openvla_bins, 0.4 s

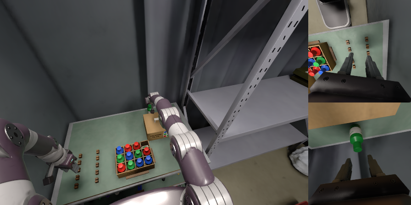R -37 -5 1057, -17 12 98, -96 19 -20, 48. L -403 326 639, 0 72 69, -100 -6 6, 38. Base. Camera 878, 0 -73 -69

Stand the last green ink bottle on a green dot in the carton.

129 139 137 128 129 128 130 128 128 128 128 128 128 103 128 128 128
